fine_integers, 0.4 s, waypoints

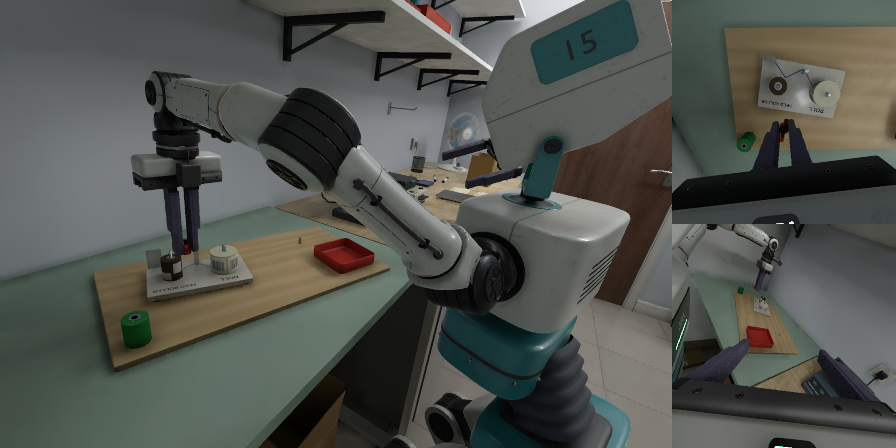R 310 -137 260, 51 79 -34, 85 -41 33, 128. L 431 529 128, 1 0 -100, 15 -99 0, 16. Base. Camera -146 669 402, 71 -61 -36, -62 -78 9
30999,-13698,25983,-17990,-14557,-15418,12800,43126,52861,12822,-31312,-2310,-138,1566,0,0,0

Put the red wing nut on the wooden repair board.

30998,-13699,25983,-18003,-14555,-15424,12800,39142,52120,6926,-30281,-8410,-71,21,-13,-8,0
